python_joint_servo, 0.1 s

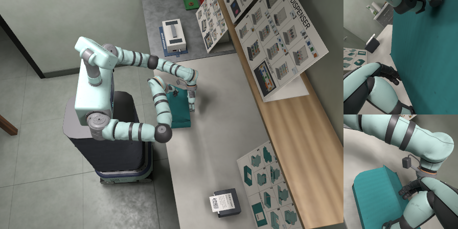R joints 94 35 -73 116 93 -98 105, 414 41 159, -13 -7 -99, 88 46 -15, 60, tips 13 3 104, 18 76 105, 3 76 105. L joints 58 24 -32 77 100 -94 -15, 544 33 54, 0 0 -100, -7 100 0, 60, tips 13 -3 105, 18 -76 105, 3 -76 105. Torso joints 218. Base. Camera 449 -852 1526, -2 49 -87, 100 -5 -4
right.servo_j([1.647, 0.614, -1.267, 2.030, 1.619, -1.713, 1.833])
right.gripper.move(0.060)
right.move_thumb(0.013, 0.003, 0.104)
right.move_index(0.018, 0.076, 0.105)
right.move_middle(0.003, 0.076, 0.105)
left.servo_j([1.017, 0.422, -0.562, 1.352, 1.745, -1.648, -0.266])
left.gripper.move(0.060)
left.move_thumb(0.013, -0.003, 0.105)
left.move_index(0.018, -0.076, 0.105)
left.move_middle(0.003, -0.076, 0.105)
torso.move(0.218)
base.move(0.000, 0.000, 0.000)

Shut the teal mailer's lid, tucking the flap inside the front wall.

right.servo_j([1.578, 0.618, -1.287, 2.119, 1.411, -1.725, 1.934])
left.servo_j([1.016, 0.419, -0.562, 1.347, 1.743, -1.646, -0.271])
left.gripper.move(0.059)
left.move_middle(0.004, -0.077, 0.105)
torso.move(0.219)
